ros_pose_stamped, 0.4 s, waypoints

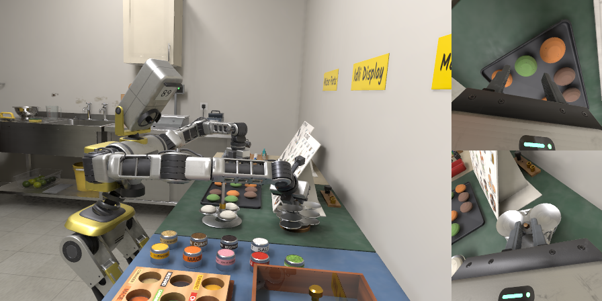R 657 -24 97, 20 79 -57, 97 -24 0, 20. L 361 344 62, 0 0 -100, 84 -54 0, 66. Base. Camera 720 -1134 441, -27 95 -17, 96 28 4
right_pose: {position: {x: 0.6571, y: -0.0243, z: 0.0967}, orientation: {x: -0.699, y: -0.547, z: -0.363, w: 0.284}}
right_gripper: {position: 0.0202}
left_pose: {position: {x: 0.3610, y: 0.3437, z: 0.0620}, orientation: {x: -0.878, y: -0.479, z: 0.001, w: 0.000}}
left_gripper: {position: 0.0659}
base: {forward: 0.0000, left: 0.0000, turn_left: 0.000}

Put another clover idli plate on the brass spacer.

right_pose: {position: {x: 0.6357, y: -0.0282, z: 0.1631}, orientation: {x: -0.701, y: -0.544, z: -0.365, w: 0.281}}
right_gripper: {position: 0.0002}
left_pose: {position: {x: 0.3607, y: 0.3438, z: 0.0622}, orientation: {x: -0.878, y: -0.479, z: 0.001, w: 0.000}}
